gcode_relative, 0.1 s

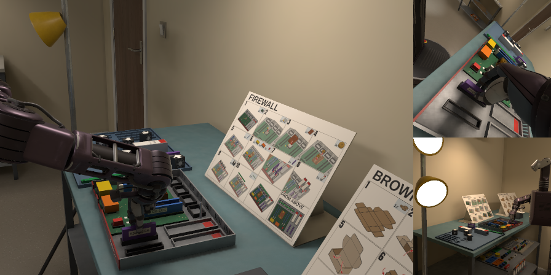R 232 -481 44, -2 -2 -100, 46 89 -3, 5, tips 13 30 104, 20 48 105, 6 48 105, -9 36 47, -18 35 43. Base. Camera -286 -1088 554, 73 59 -34, 64 -77 4

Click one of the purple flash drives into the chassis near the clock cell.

G91 G1 X0.0 Y0.0 Z0.0 A0.0 B0.0 C0.0 S0.0
